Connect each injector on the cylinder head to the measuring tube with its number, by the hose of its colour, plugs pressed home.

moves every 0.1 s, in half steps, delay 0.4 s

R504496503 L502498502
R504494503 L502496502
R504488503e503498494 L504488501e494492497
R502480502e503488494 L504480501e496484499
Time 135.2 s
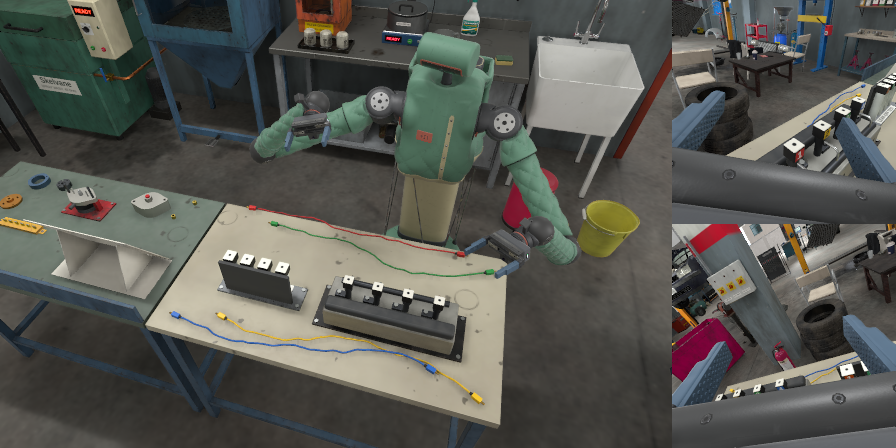C546 R474701528486507401404524516110e418786643 L598743445413507451453520586110e716827529

R502472502e503480494 L504472503e496476499
R504464503e503472494 L502466502e494468499
R504456503e503464494 L502456502e494460499
R504452503e503460492 L504452503e494456497
R504444503e502458486 L504446503e493454493
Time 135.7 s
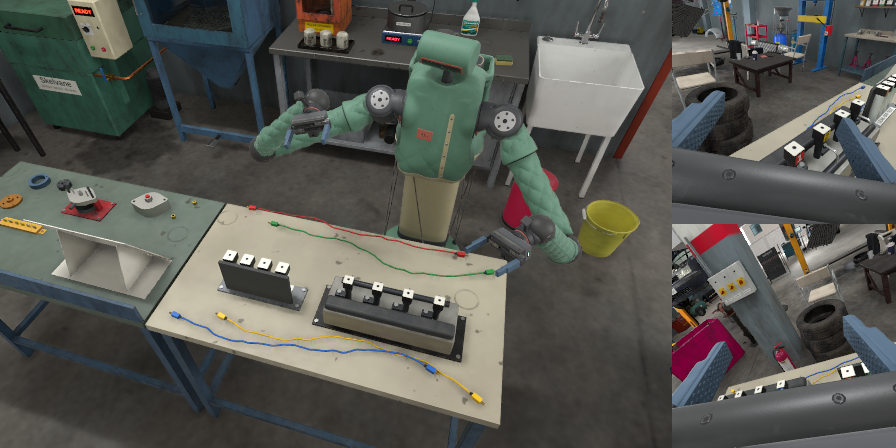C546 R474697528486507401404524516110e418782642 L598740445413507451453520586110e716823529

R502446500e502460486 L502448500e493456493
R502452500e501462490 L502452500e493456495
R504456503e503464492 L504454503e494460497
R504456503e503464492 L504454503e494460497
R504456503e503466494 L504458503e496460499
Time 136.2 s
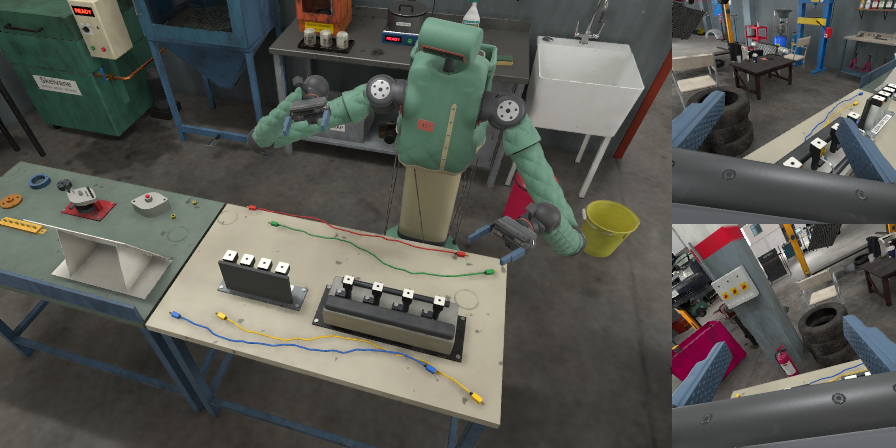C546 R474684528486507401404524516110e418770641 L598727445413507451453520586110e716811528

R502456502e503464494 L504458503e496460499
R504456503e503464492 L502456502e492460497
R504452503e503462490 L502452502e493458495
R504454503e503464492 L504456501e494460497
R502458502e503468494 L504460501e494462499
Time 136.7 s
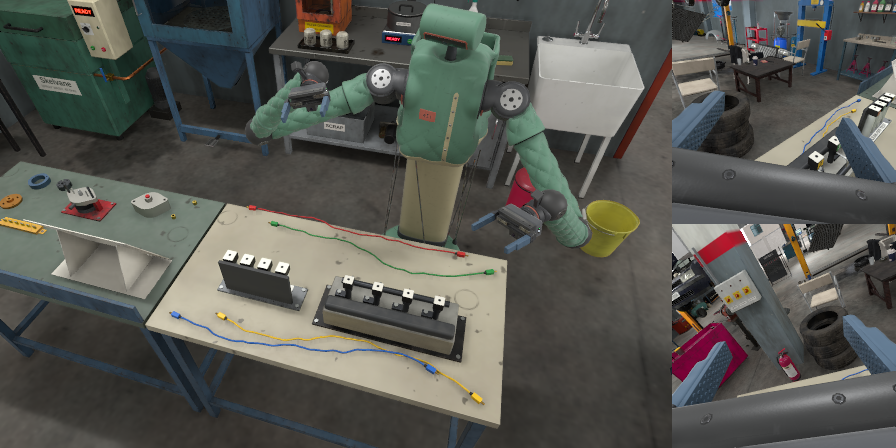C546 R474673528486507401404524516110e418758642 L598715445413507451453520586110e716799528

R504456503e503466492 L504456503e494460497
R504458503e503466492 L502458502e494462497
R504458503e503466494 L502458502e494462499
R502454502e503462492 L504454503e492458497
R504456503e503464492 L504456503e494460497
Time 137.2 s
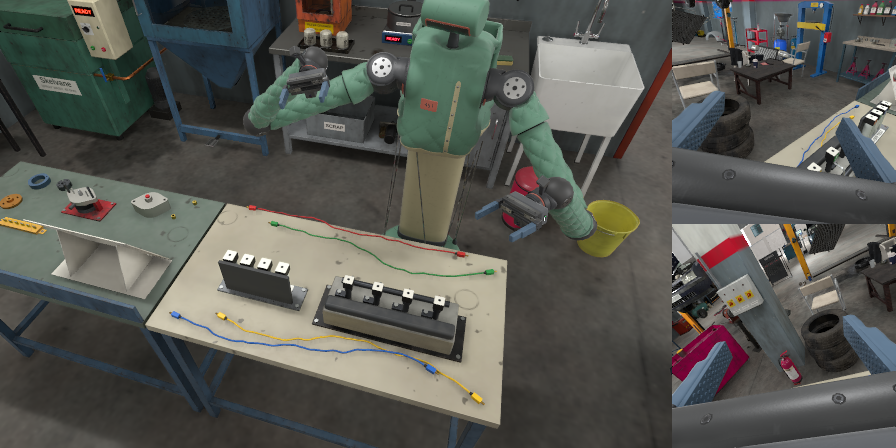C546 R474661528486507401404524516110e418747641 L598704445413507451453520586110e716788528

R504456503e503466490 L504456503e494460497
R504456503e503466492 L504458503e494462497
R504458503e503466492 L504458503e492462497
R504456503e503466490 L502458502e492462497
R504456503e503466490 L502456502e492460497
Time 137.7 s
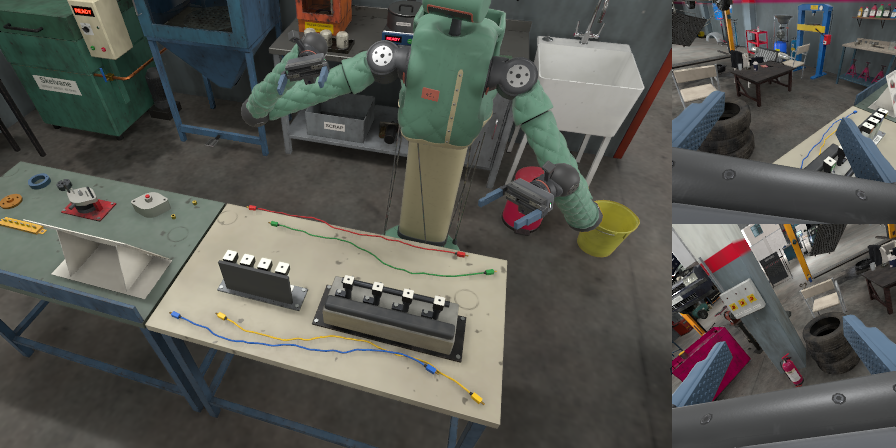C546 R474649528486507401404524516110e418735642 L598691445413507451453520586110e716776528

R504456503e503464492 L504456501e494460497
R504456503e503466492 L504456501e494460497
R504456503e503466492 L504456503e494460497
R504460503e503468494 L504460503e494462499
R502464502e504470499 L504466503e495466503
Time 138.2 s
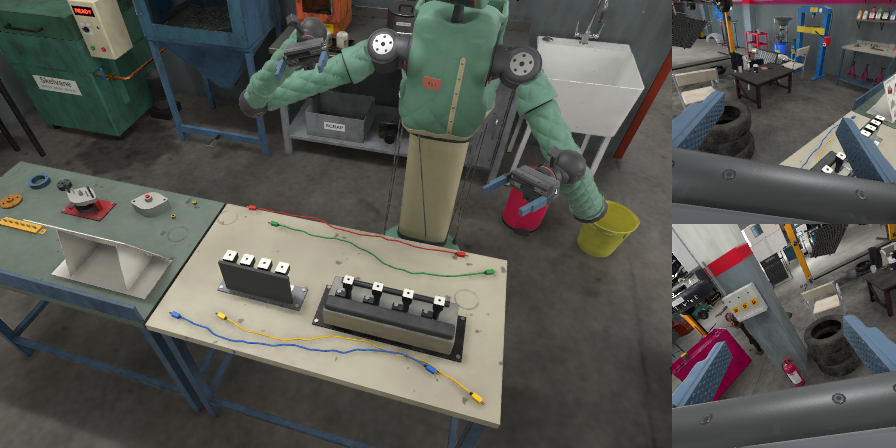C546 R474639528486507401404524516110e418724642 L598681445413507451453520586110e716765528

R504474503e504480499 L504476503e495474503
R504484503e503492494 L504484503e494486499
R504490503
hold
hold
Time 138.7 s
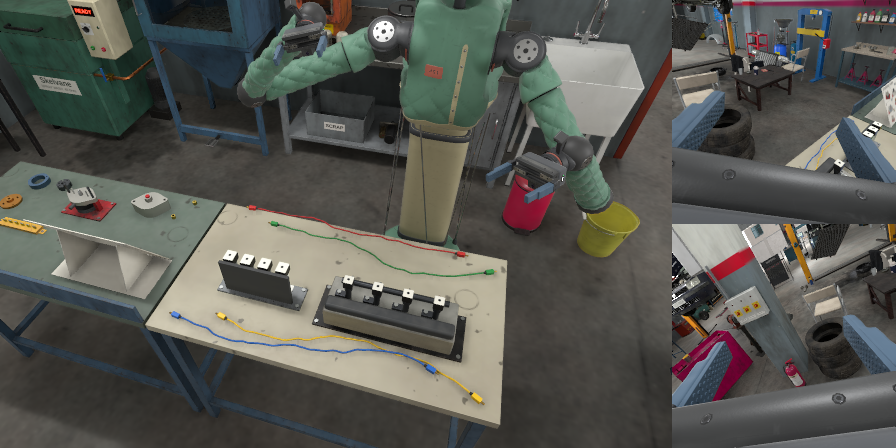C546 R474629528486507401404524516110e418714643 L598672445413507451453520586110e717755529

hold
hold
hold
B503496500
B508489501
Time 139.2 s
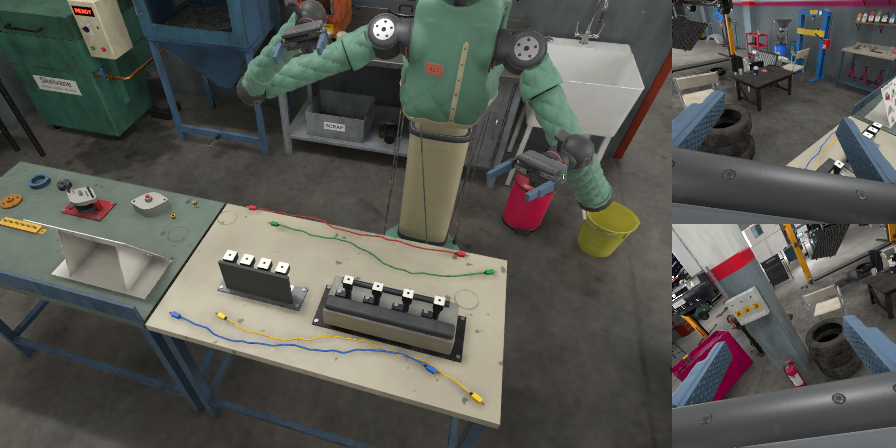C546 R474629528486507401404524516110e418714643 L598671445413507451453520586110e717755529

B514481501
B519473501
B524467502
B528463502
B530459501
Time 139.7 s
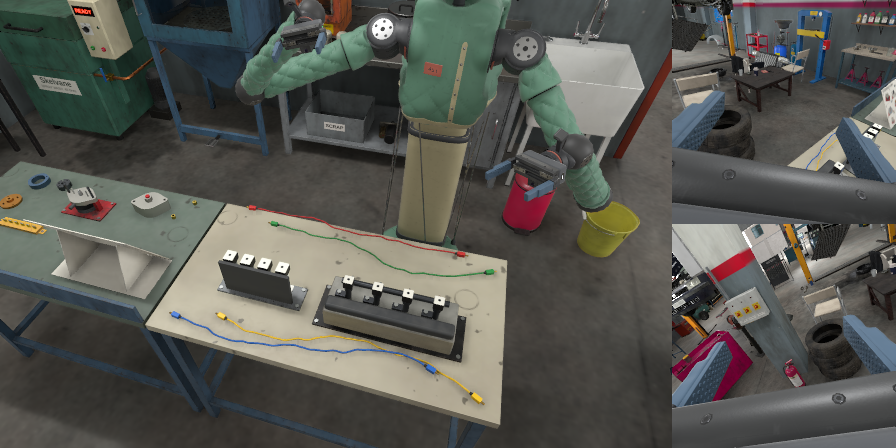C546 R471628526486507401404524515110e413714640 L595671444413507451453520586110e711755527

B532455502
B533454503
B534454502
B532457501
B529460501
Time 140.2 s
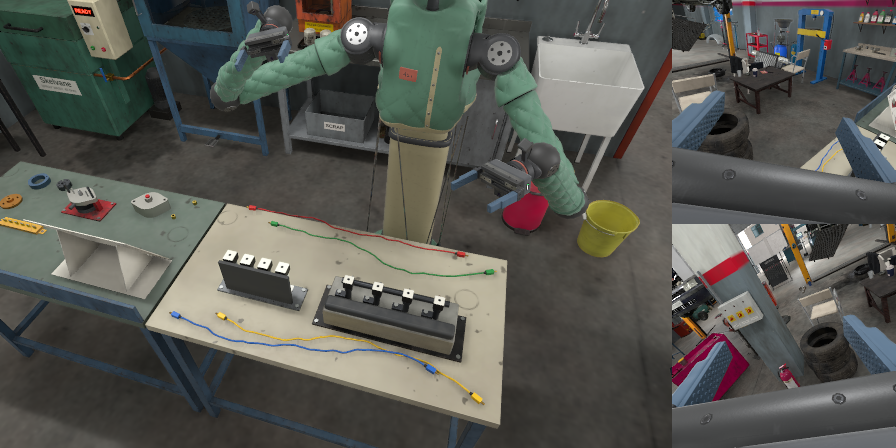C546 R445629516487507401404524515110e388714631 L570671435413507450453520586110e688755520

B526464502
B522469502
B517476501
B512484500
B506492500
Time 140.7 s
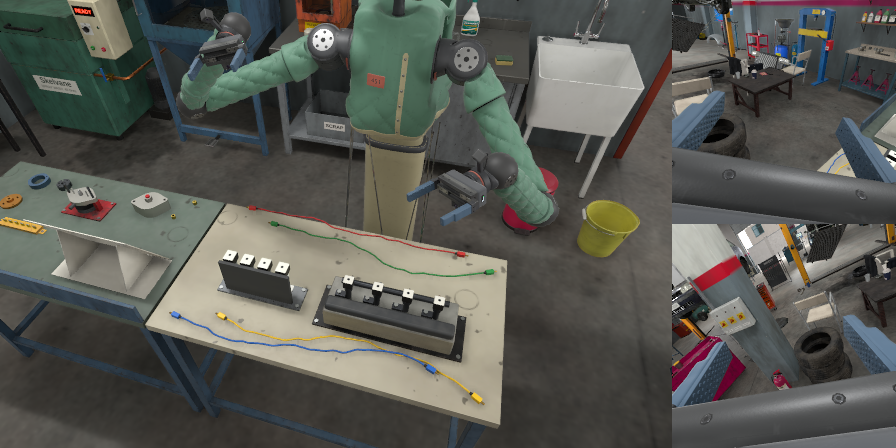C546 R418629506487507401404525514110e361713620 L543671426414507450452521585110e662755512

hold
hold
hold
hold
hold
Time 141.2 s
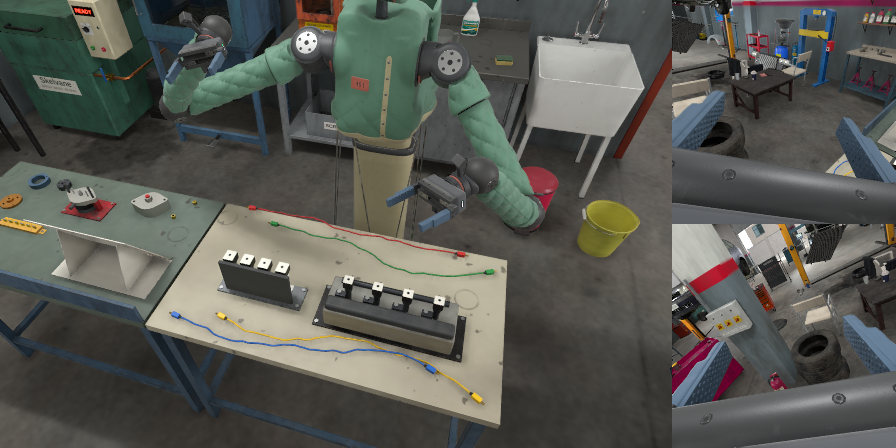C546 R410629503488507401404524514110e352713616 L536671423414507450452520585110e653755510

hold
hold
hold
hold
R501508496505496505494 L508504501501502496495
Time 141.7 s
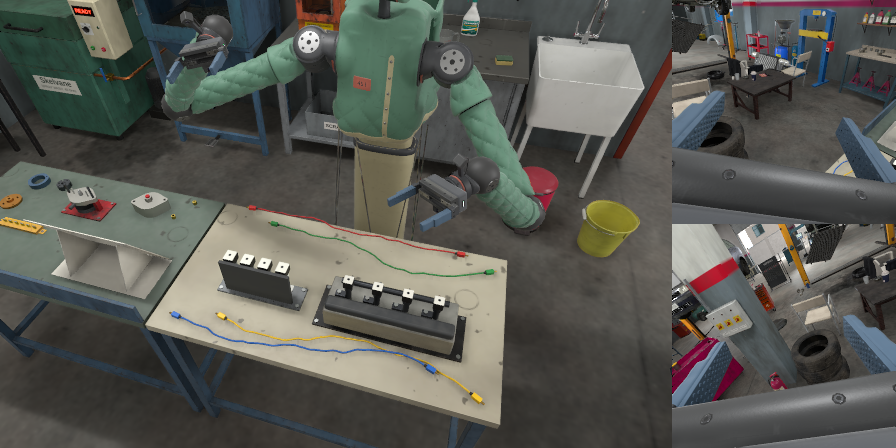C546 R410629503488507401404524514110e352714617 L535671423414507450452520585110e652755509

R494524487511494508480 L508514499501504492483
R485540478518490513500 L511526496500506486500
R480552473524486516488 L513538492501508480482
R476560470528484516500 L518544491501510478500
R476564470528482518488 L517550492502512476488
